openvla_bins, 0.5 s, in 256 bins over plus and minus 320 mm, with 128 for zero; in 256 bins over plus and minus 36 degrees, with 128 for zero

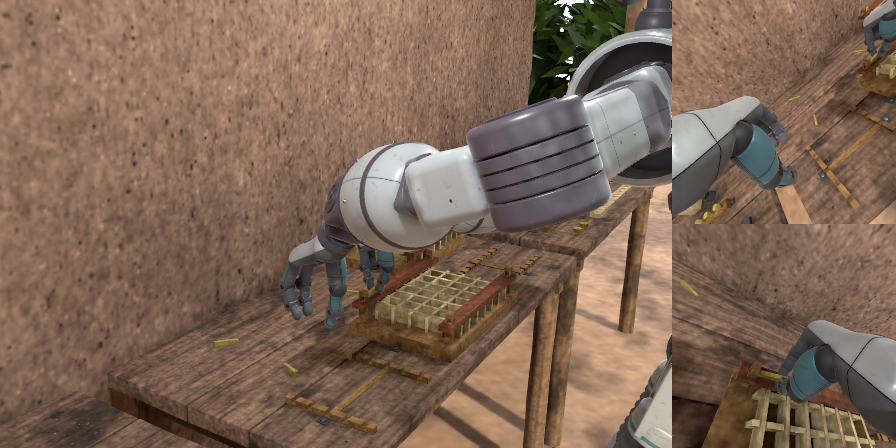R 94 143 1733, -3 95 32, -70 -25 67, 0, tips 21 45 153, 25 68 155, 9 56 79. L -34 156 1280, 0 96 30, 69 22 -69, 48, tips 22 -23 153, 30 -92 155, 6 -92 155. Base. Camera 754, 0 -95 -30

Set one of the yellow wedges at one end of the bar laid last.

128 128 128 128 128 128 0 126 123 129 127 133 129 128 128 128 128 128 128 128 128 128 103 128 128 128 128 128 128 128 128 128 128 128 128
